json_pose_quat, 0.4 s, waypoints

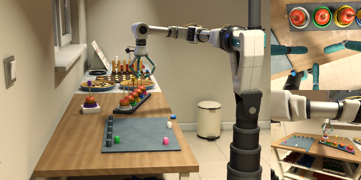R 473 -446 975, 1 -1 -100, -77 -64 0, 39, tips 0 -26 168, 23 13 167, -23 13 167. Base. Camera 572 1597 1379, -3 -98 -22, -100 3 -1
{"arm": {"position": [0.473, -0.446, 0.975], "rotation": [0.001, 0.906, -0.422, 0.004], "gripper": 0.039, "thumb": [0.000, -0.026, 0.168], "index": [0.023, 0.013, 0.167], "middle": [-0.023, 0.013, 0.167]}, "base": [0.000, 0.000, 0.000]}

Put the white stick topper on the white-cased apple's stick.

{"arm": {"position": [0.423, -0.288, 0.974], "rotation": [-0.001, 0.907, -0.422, 0.000], "thumb": [0.000, -0.025, 0.168]}}
